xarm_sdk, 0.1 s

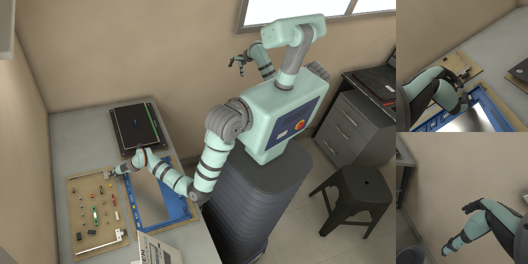R 467 -278 1061, 0 0 -100, 100 0 0, 81, tips 13 -10 103, 18 89 104, 3 90 105. L 332 496 840, 28 -8 -96, -26 -97 0, 6, tips 15 -26 90, 15 -53 92, 5 -36 62. Base. Camera -448 761 2005, 51 -45 -73, -59 -80 9
right.set_servo_cartesian([467.1, -277.7, 1061.1, -179.9, 0.0, 90.0])
right.set_gripper_position(850)
right.move_thumb(12.6, -10.3, 103.3)
right.move_index(17.8, 89.0, 104.3)
right.move_middle(3.4, 89.6, 105.3)
left.set_servo_cartesian([331.7, 495.6, 839.7, 179.9, -17.1, -15.0])
left.set_gripper_position(61)
left.move_thumb(14.7, -26.2, 90.5)
left.move_index(15.2, -52.9, 92.2)
left.move_middle(5.4, -36.3, 62.0)
base.move(0.0, 0.0, 0.0)

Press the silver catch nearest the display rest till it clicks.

right.set_servo_cartesian([467.1, -277.2, 1061.2, -179.9, 0.0, 90.0])
left.set_servo_cartesian([331.8, 496.7, 832.0, 179.9, -17.2, -15.1])
left.move_thumb(14.8, -25.6, 90.6)
left.move_index(14.9, -53.3, 92.2)
left.move_middle(5.5, -36.4, 62.2)
base.move(0.0, 0.1, 0.0)
